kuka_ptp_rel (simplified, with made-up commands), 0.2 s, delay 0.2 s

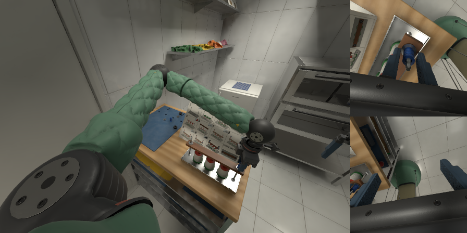R joints 92 53 -81 119 -84 99 -114, 670 -216 1200, 0 0 -100, 0 -100 0, 110. L joints 99 36 -105 128 -92 78 24, 562 46 1052, 0 1 -100, -92 -38 -1, 30. Torso joints 764. Base. Head 42 34. Camera 130 57 1541, 61 55 -57, 67 -74 -1

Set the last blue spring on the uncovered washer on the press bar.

R: PTP_REL {A1 0.02, A2 0.01, A3 0.02, A4 0.05, A5 0.02, A6 0.01, A7 0.04}
L: PTP_REL {A1 2.34, A2 1.05, A3 1.30, A4 0.48, A5 3.13, A6 1.21, A7 -1.00}
L: GRIP(34.1)
